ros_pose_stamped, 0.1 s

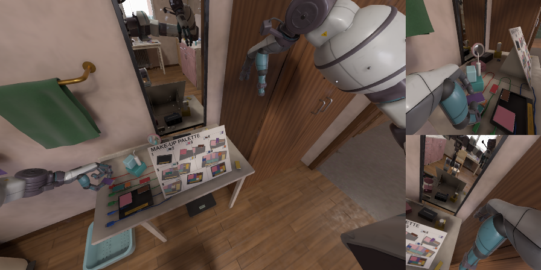R 614 -322 533, 0 0 -100, 100 0 0, 119, tips 21 -14 152, 30 130 154, 6 130 155. L 579 386 102, -17 -47 -87, -87 48 -9, 11, tips 25 -34 134, 27 -78 136, 8 -55 79. Base. Camera 147 -18 758, 70 -16 -70, -22 -97 0
right_pose: {position: {x: 0.6135, y: -0.3222, z: 0.5330}, orientation: {x: -0.707, y: -0.708, z: 0.001, w: 0.002}}
right_gripper: {position: 0.1190}
right_thumb: {thumb_x: 0.0213, thumb_y: -0.0136, thumb_z: 0.1519}
right_index: {index_x: 0.0300, index_y: 0.1296, index_z: 0.1536}
right_middle: {middle_x: 0.0057, middle_y: 0.1303, middle_z: 0.1545}
left_pose: {position: {x: 0.5793, y: 0.3864, z: 0.1020}, orientation: {x: 0.483, y: -0.837, z: 0.166, w: 0.196}}
left_gripper: {position: 0.0114}
left_thumb: {thumb_x: 0.0245, thumb_y: -0.0344, thumb_z: 0.1342}
left_index: {index_x: 0.0266, index_y: -0.0775, index_z: 0.1356}
left_middle: {middle_x: 0.0085, middle_y: -0.0550, middle_z: 0.0787}
base: {forward: 0.0000, left: 0.0000, turn_left: 0.000}

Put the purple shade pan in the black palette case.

right_pose: {position: {x: 0.6139, y: -0.3221, z: 0.5345}, orientation: {x: -0.707, y: -0.708, z: 0.001, w: 0.001}}
left_pose: {position: {x: 0.5469, y: 0.3512, z: 0.0953}, orientation: {x: 0.331, y: -0.905, z: 0.145, w: 0.226}}
left_gripper: {position: 0.0000}
left_thumb: {thumb_x: 0.0256, thumb_y: -0.0455, thumb_z: 0.1292}
left_index: {index_x: 0.0283, index_y: -0.0668, index_z: 0.1306}
left_middle: {middle_x: 0.0084, middle_y: -0.0551, middle_z: 0.0787}
base: {forward: -0.0001, left: 0.0001, turn_left: 0.000}
